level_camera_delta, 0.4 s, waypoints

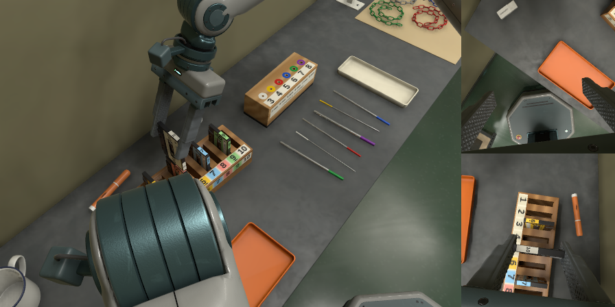R -109 559 421, -30 91 -29, -70 0 71, 63. L -38 472 84, 0 100 0, -7 0 100, 128. Camera 754, 1 82 57, 100 -1 0

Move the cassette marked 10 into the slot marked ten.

R602504598500500501489 L500500500500500500500
